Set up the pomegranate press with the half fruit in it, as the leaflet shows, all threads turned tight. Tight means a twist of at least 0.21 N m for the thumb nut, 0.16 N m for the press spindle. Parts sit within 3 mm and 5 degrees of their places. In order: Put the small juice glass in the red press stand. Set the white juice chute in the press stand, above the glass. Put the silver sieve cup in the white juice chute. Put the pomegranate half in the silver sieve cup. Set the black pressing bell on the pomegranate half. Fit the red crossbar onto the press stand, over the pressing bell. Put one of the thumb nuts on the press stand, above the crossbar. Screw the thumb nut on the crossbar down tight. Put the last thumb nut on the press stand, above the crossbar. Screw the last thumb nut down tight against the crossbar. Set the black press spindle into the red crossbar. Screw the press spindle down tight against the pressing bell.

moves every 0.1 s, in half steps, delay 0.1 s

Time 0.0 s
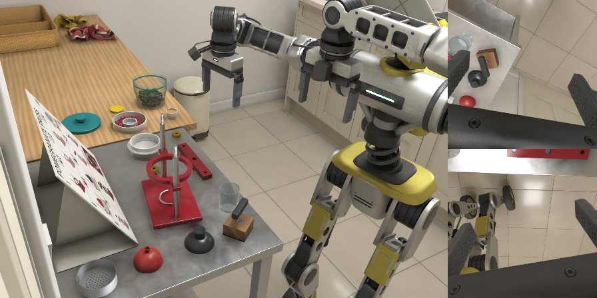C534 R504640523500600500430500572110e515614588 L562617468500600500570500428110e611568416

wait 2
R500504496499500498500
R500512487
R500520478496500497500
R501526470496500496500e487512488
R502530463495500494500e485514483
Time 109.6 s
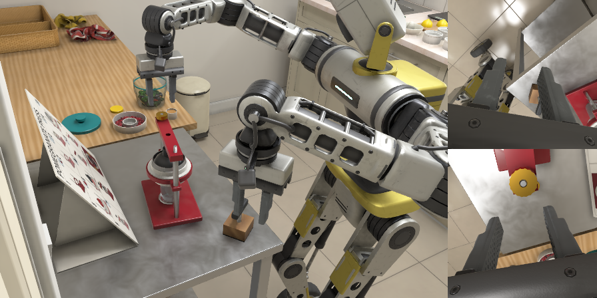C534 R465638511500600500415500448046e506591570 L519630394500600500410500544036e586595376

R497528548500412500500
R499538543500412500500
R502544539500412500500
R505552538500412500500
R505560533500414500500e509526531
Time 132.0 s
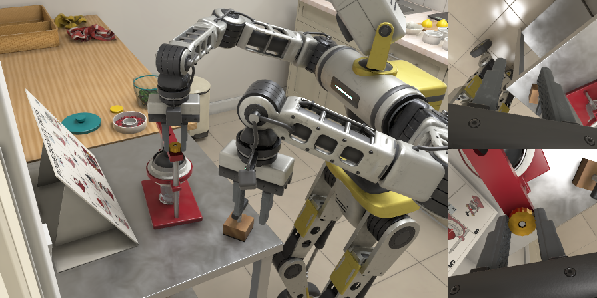C534 R479643462500600499599500485027e504592530 L519630394500600500410500544036e586595376

R499500503502618499500
R499500503501618502500
R499500503501618502500
R501500502500620500500
R501500502502620499500e509482496
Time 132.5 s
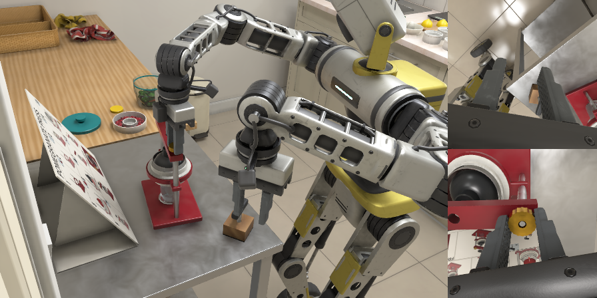C534 R479643462500600499530500405027e505590530 L519630394500600500410500544036e586595376

R501500502502618499500
R500500500500618500500
R498500501500618500500
R498500501502618499500
R498500501502614499500
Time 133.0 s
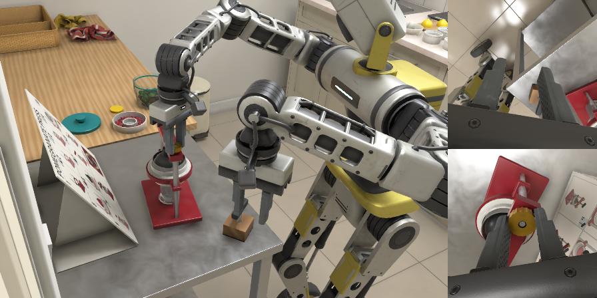C534 R479643462500600500428500431027e507585529 L519630394500600500410500544036e586595376

R500500500500598500500
R500500500500576500500
R498500501500542500500
hold
hold
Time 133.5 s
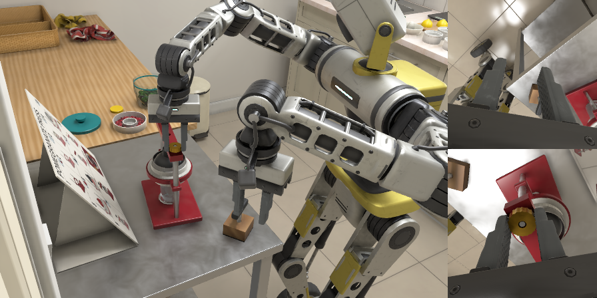C534 R479643462500600500400500492027e508583528 L519630394500600500410500544036e586595376

R498500501500496500510
R498500501500488500509
R500500500500462500500
R502500499500432500500
R500500500500406500500
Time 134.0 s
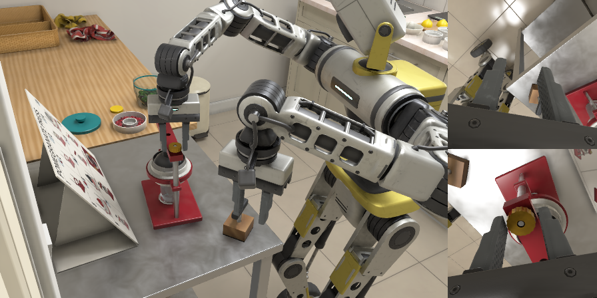C534 R478643462500600500404500472036e508585529 L519630394500600500410500544036e586595376

R500500500500390500500e496508502
R500500500500384500500
R502500499500382500500
R500500500500382500500
R500502500500382500500
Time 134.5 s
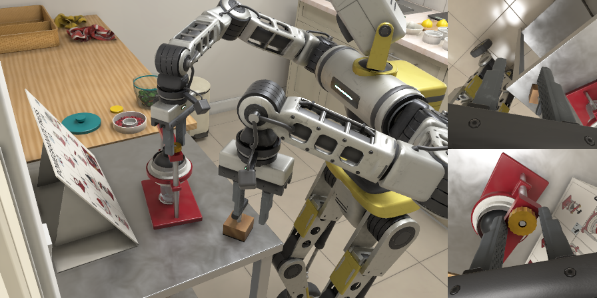C534 R479643462500600500476500403036e506588529 L519630394500600500410500544036e586595376

R500500500500382500500
R500500500500382500500
R500500500500382500500
R500500500500382500500
R500500500500382500500
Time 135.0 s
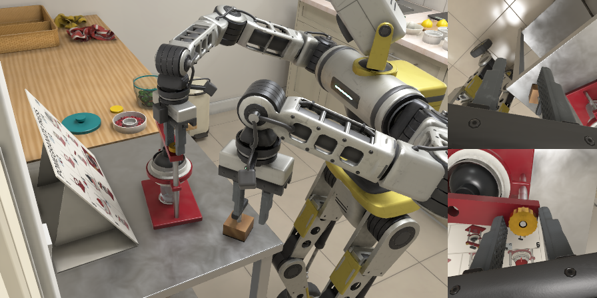C534 R479643462500600500577500436036e504592530 L519630394500600500410500544036e586595376

R500500500500382500500
R500502500499382498500e498506501
R500500500499382498500
R500498500500382500500
R500500500500382500500
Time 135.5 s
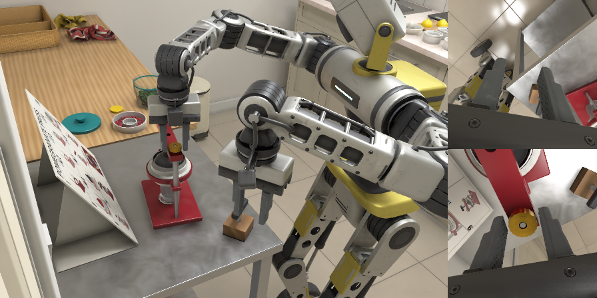C534 R479643462500600500591500540036e504594530 L519630394500600500410500544036e586595376

R500502500500382500500
R500500500500382500500
R500500500500380500500
R500500500500380500500
R500500500500382500500
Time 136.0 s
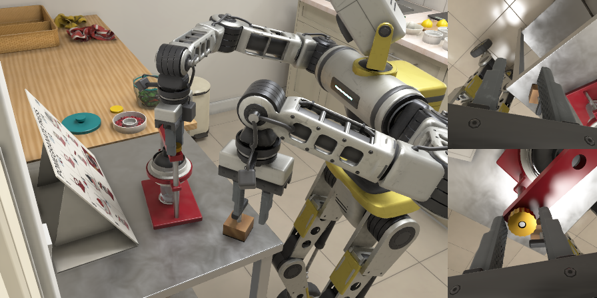C534 R479643462500600500503500600036e503597530 L519630394500600500410500544036e586595376

R500500500500386500500
R500500500500402500500
R500500500500426500500
R500500500502458499500
hold
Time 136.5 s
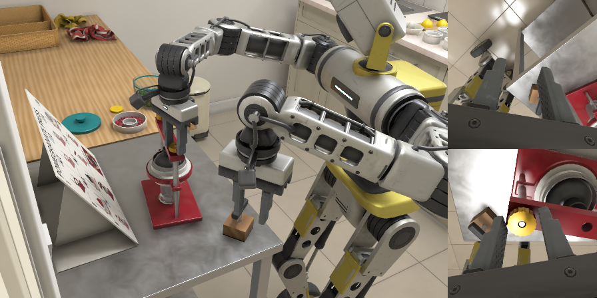C534 R479643462500600500425500567036e502599530 L519630394500600500410500544036e586595376

R500500500500498500500
hold
R500500500500502500486
R500500500500504500500e501492502
R498500501500512500500
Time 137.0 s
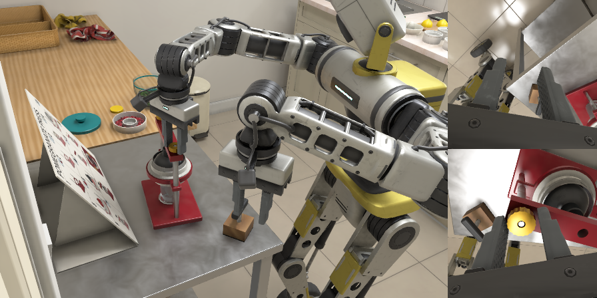C534 R479643462500600500424500565027e502598530 L519630394500600500410500544036e586595376

R498500501500538500500
R500500500500568500494
R500500500500594500500
R498500501500610500500
R498500501501616502500
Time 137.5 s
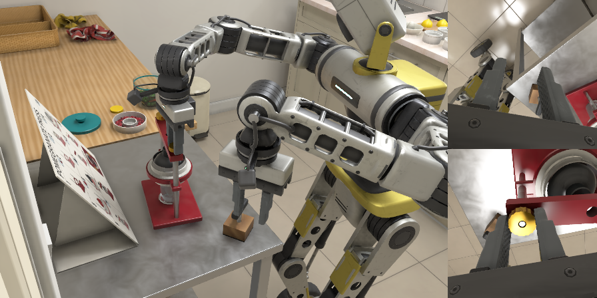C534 R479643462500600500472500596027e503597530 L519630394500600500410500544036e586595376

R498500501501618502500
R498500501500620500500
R498500501500620500500
R498500501500618500500e504484500
R499500503500618500500
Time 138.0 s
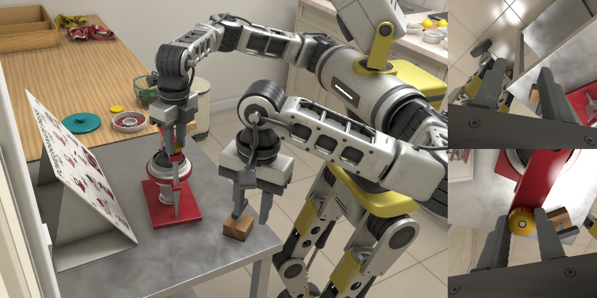C534 R479643462500600500574500567027e503595530 L519630394500600500410500544036e586595376

R499500503501618502500
R499500503502620499500
R499500503500620500500
R499500503501618502500
R499500503502618499500
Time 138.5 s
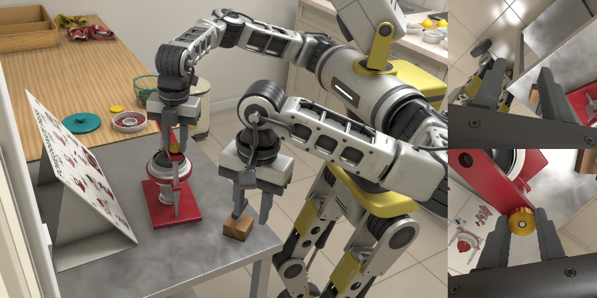C534 R479643462500600499593500463027e504592530 L519630394500600500410500544036e586595376

R501500502502618499500
R501500502500618500500
R501500502501620502500e507480496
R501500502502620499500
R501500502502618499500
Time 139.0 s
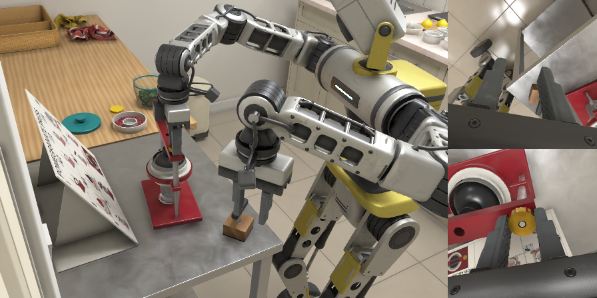C534 R479644462500600499507499400027e505589530 L519630394500600500410500544036e586595376

R501500502502618499500
R501500502500618500500
R501500502502618499500
R500500500502616499500
R500500500500598500500e512482492
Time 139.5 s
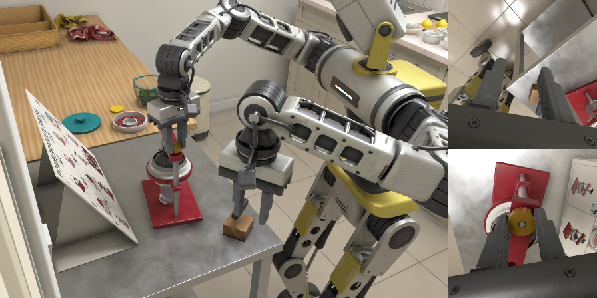C534 R479644462500600500414500449027e507585529 L519630394500600500410500544036e586595376

R500500500500574500500
R500500500500542500500
hold
R500500500500502500500
hold
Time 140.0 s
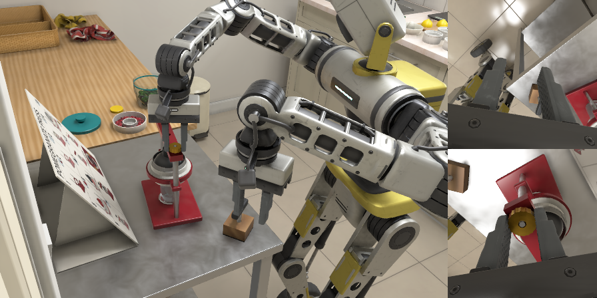C534 R479644462500600500400500493027e509583528 L519630394500600500410500544036e586595376

R500500500500500500510
R500500500500496500509
R500500500500488500500
R498500501500462500500
R500500500500434500500
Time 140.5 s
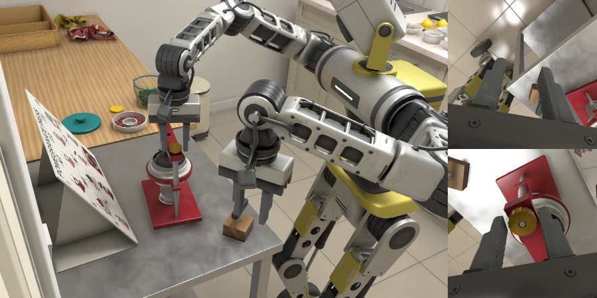C534 R479644462500600500402500479036e508584528 L519630394500600500410500544036e586595376

R500500500500410500500
R500500500500396500500
R500500500500390500500
R500500500500390500500
R500500500500390500500
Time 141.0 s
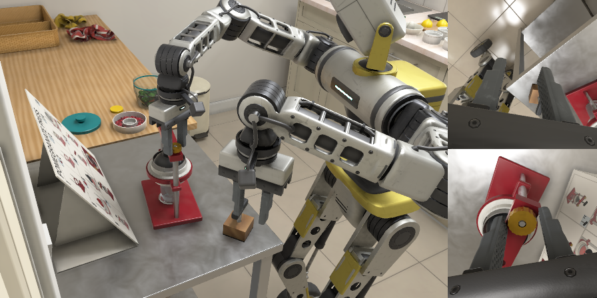C534 R479644462500600500460500408036e506588529 L519630394500600500410500544036e586595376

R500502500500390500500
R500500500500390500500
R500500500500390500500
R500500500500390500500
R500500500500390500500
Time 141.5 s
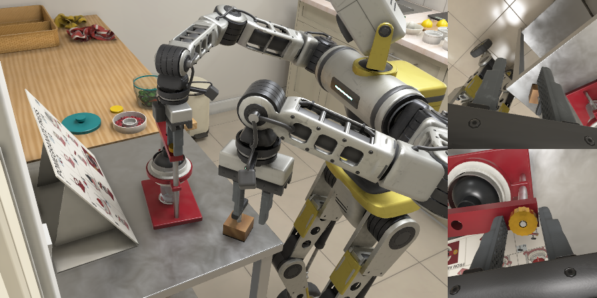C534 R479644462500600500559500419036e505592530 L519630394500600500410500544036e586595376

R500500500500390500500e498504501
R500500500500390500500
R502500499500388500500
R500502500500388500500
R500500500500390500500
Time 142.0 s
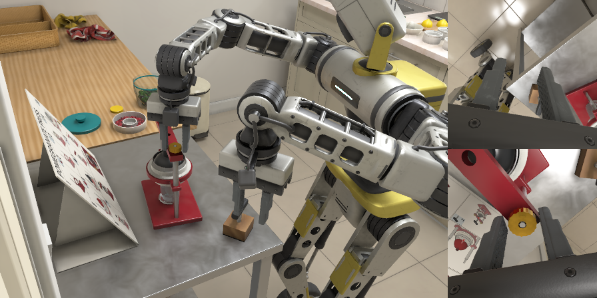C534 R479644462500600500599500510036e504594530 L519630394500600500410500544036e586595376

R500500500499394498500
R500500500500408500500
R500500500500426500500
R500500500500458500500
R500500500500486500500
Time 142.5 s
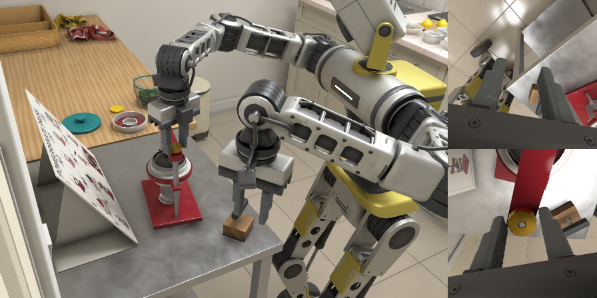C534 R479644462500600500566500575036e503596530 L519630394500600500410500544036e586595376

hold
hold
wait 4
R500500500500504500486
R500500500500512500500
R500500500500538500500
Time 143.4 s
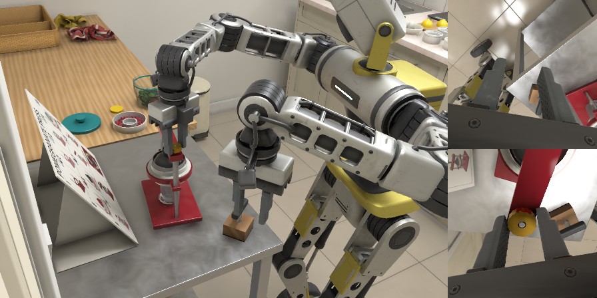C534 R479644462500600500568500573027e503596530 L519630394500600500410500544036e586595376

R500500500500566500500
R500500500500590500500e504486498
R500500500500602500494
R500500500500608500500
R500500500500610500500
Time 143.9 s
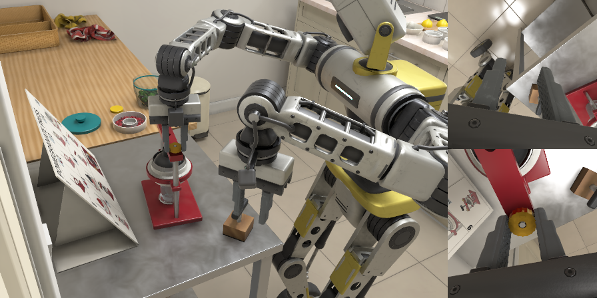C534 R479644462500600500600500499027e504593530 L519630394500600500410500544036e586595376

R500500500500610500500
R500500500500608500500
R500500500500608500500
R500500500500608500500
R500500500500608500500
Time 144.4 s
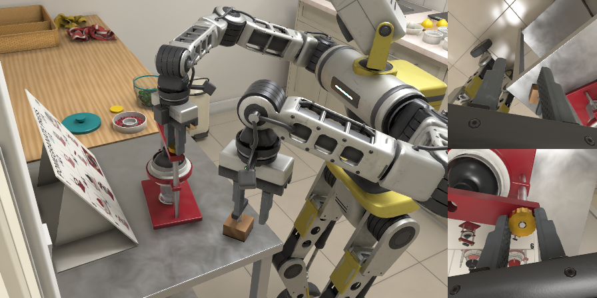C534 R479644462500600500551500414027e505591530 L519630394500600500410500544036e586595376

R500500500500610500500e507482496
R500500500500610500500
R500500500500608500500
R500500500500608500500
R500500500500610500500
